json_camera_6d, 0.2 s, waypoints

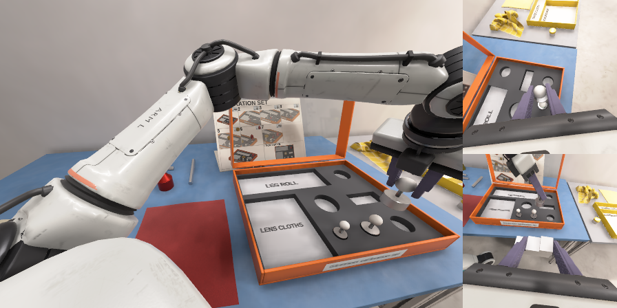R 411 181 116, -3 22 97, 100 -3 4, 67. L 383 70 339, 49 58 66, 49 44 -75, 31. Base. Head 45 30. Camera 399, 0 -87 -50
{"right": {"position": [0.411, 0.181, 0.116], "rotation": [-0.038, -0.974, 0.224, 0.999, -0.029, 0.041], "gripper": 0.067}, "left": {"position": [0.383, 0.070, 0.339], "rotation": [0.720, -0.691, 0.068, 0.492, 0.439, -0.752], "gripper": 0.031}, "base": [0.000, 0.000, 0.000], "head": [0.784, 0.523]}

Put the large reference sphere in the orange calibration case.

{"right": {"position": [0.410, 0.180, 0.115], "rotation": [-0.037, -0.975, 0.220, 0.999, -0.028, 0.042], "gripper": 0.057}, "left": {"position": [0.422, 0.081, 0.347], "rotation": [0.717, -0.694, 0.059, 0.488, 0.440, -0.754], "gripper": 0.024}, "base": [0.000, 0.000, 0.000], "head": [0.784, 0.523]}
